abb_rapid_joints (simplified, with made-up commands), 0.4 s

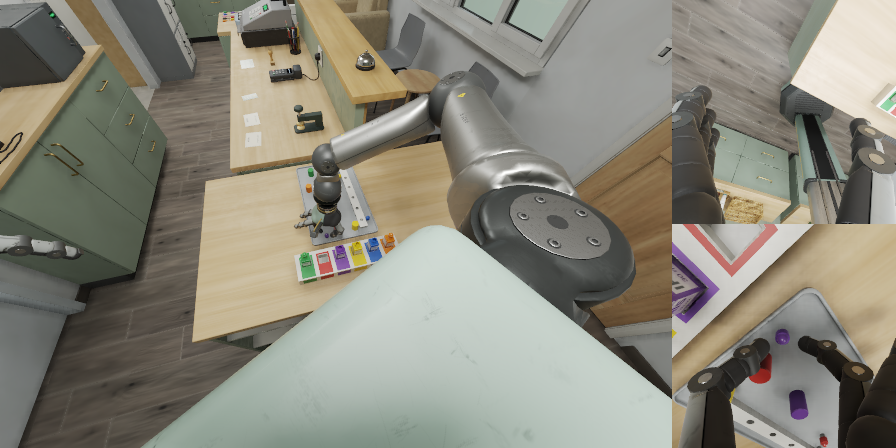R joints 84 52 -115 110 -61 -14 114, 447 -266 901, 4 3 -100, 85 53 5, 27, tips 0 -23 145, 23 103 129, 0 22 147, -23 103 129. L joints 144 41 -131 110 -76 35 -121, 491 269 1253, 0 0 -100, 0 -100 0, 126, tips 0 76 145, 23 -74 147, 0 -74 147, -23 -74 147. Torso joints 861. Base. Head -38 57. Camera 110 -43 1574, 43 -34 -84, -62 -79 0
T_ROB_R: MoveAbsJ [84.3,51.8,-114.6,110.1,-61.0,-14.0,113.6], v10, fine, tool0;
T_ROB_R: g_MoveTo 26.9;
T_ROB_R: Set_thumb [0.0,-23.1,145.0];
T_ROB_R: Set_index [23.0,102.7,129.1];
T_ROB_R: Set_middle [0.0,21.5,146.7];
T_ROB_R: Set_ring [-23.0,103.1,128.6];
T_ROB_L: MoveAbsJ [143.9,40.6,-131.4,109.6,-75.7,35.4,-121.2], v10, fine, tool0;
T_ROB_L: g_MoveTo 126.1;
T_ROB_L: Set_thumb [0.0,75.7,144.9];
T_ROB_L: Set_index [23.0,-74.0,146.6];
T_ROB_L: Set_middle [0.0,-74.0,146.6];
T_ROB_L: Set_ring [-23.0,-74.0,146.6];
Set_torso [861.1];
Set_base [0.0,0.0,0.0];
Set_head [-38.0,57.0];

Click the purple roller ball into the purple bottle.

T_ROB_R: MoveAbsJ [82.7,51.2,-114.9,108.7,-59.4,-14.9,112.5], v40, fine, tool0;
T_ROB_R: g_MoveTo 27.2;
T_ROB_R: Set_thumb [0.0,-23.8,144.9];
T_ROB_R: Set_index [23.0,102.6,129.2];
T_ROB_R: Set_middle [0.0,21.4,146.8];
T_ROB_R: Set_ring [-23.0,103.3,128.3];
Set_base [0.0,0.1,0.0];
